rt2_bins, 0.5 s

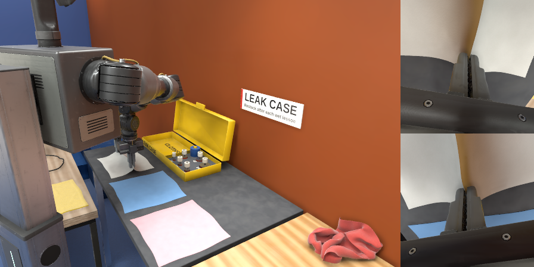R 395 69 837, 0 0 -100, 90 -44 0, 2. L 484 255 838, 0 0 -100, -90 44 0, 2. Base. Camera -450 -830 1427, 80 50 -34, 53 -85 1

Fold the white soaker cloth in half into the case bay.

0 128 128 164 128 128 128 255 128 128 164 128 128 128 255 128 128 128
